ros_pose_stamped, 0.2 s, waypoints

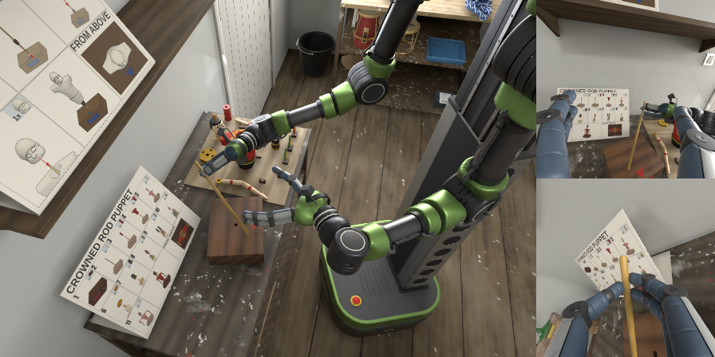R 676 -108 996, 88 25 -40, -10 -74 -67, 4, tips 0 -10 145, 12 11 147, -12 12 146. L 518 129 1177, 82 -57 -9, -57 -82 0, 126, tips 0 75 145, 12 -74 147, -12 -74 147. Base. Camera 560 616 1877, -7 -60 -80, -99 15 -4
right_pose: {position: {x: 0.6757, y: -0.1078, z: 0.9961}, orientation: {x: -0.805, y: 0.225, z: -0.468, w: 0.285}}
right_gripper: {position: 0.0039}
right_thumb: {thumb_x: 0.0000, thumb_y: -0.0096, thumb_z: 0.1447}
right_index: {index_x: 0.0115, index_y: 0.0112, index_z: 0.1468}
right_middle: {middle_x: -0.0115, middle_y: 0.0116, middle_z: 0.1464}
left_pose: {position: {x: 0.5183, y: 0.1294, z: 1.1766}, orientation: {x: 0.705, y: -0.220, z: 0.644, w: 0.202}}
left_gripper: {position: 0.1261}
left_thumb: {thumb_x: 0.0000, thumb_y: 0.0752, thumb_z: 0.1454}
left_index: {index_x: 0.0115, index_y: -0.0741, index_z: 0.1465}
left_middle: {middle_x: -0.0115, middle_y: -0.0741, middle_z: 0.1465}
base: {forward: 0.0000, left: 0.0000, turn_left: 0.000}

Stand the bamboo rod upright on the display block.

right_pose: {position: {x: 0.6740, y: -0.0936, z: 1.0191}, orientation: {x: -0.797, y: 0.154, z: -0.513, w: 0.278}}
right_gripper: {position: 0.0000}
right_thumb: {thumb_x: 0.0000, thumb_y: 0.0067, thumb_z: 0.1373}
right_index: {index_x: 0.0115, index_y: -0.0055, index_z: 0.1390}
right_middle: {middle_x: -0.0115, middle_y: -0.0034, middle_z: 0.1399}
left_pose: {position: {x: 0.5183, y: 0.1295, z: 1.1766}, orientation: {x: 0.705, y: -0.220, z: 0.644, w: 0.202}}
base: {forward: 0.0000, left: 0.0001, turn_left: 0.000}
